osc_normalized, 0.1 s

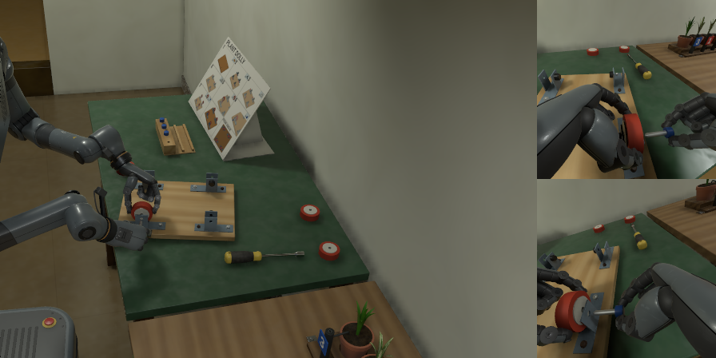R 459 -138 858, 18 71 -68, 91 -39 -16, 3, tips 16 32 123, 25 59 125, 6 45 63, -14 43 57. L 473 -53 877, -7 -62 -79, -100 2 7, 33, tips 15 -12 124, 26 -79 125, 6 -45 63, -14 -43 56. Base. Camera 428 -1487 2022, 22 78 -58, 97 -21 9

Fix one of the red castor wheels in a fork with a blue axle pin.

[0.000, 0.000, 0.000, 0.000, 0.000, 0.000, 1.00, 0.000, 0.000, 0.000, 0.000, 0.000, 0.000, 0.000, 0.000, 0.000, 0.000, 0.000, 0.000, -0.001, 0.000, -0.031, 0.000, 0.000, 0.000, 0.62, 0.000, 0.000, 0.000, 0.000, 0.000, 0.000, 0.000, 0.000, 0.000, 0.000, 0.000, 0.000, 0.000, 0.000, 0.000]
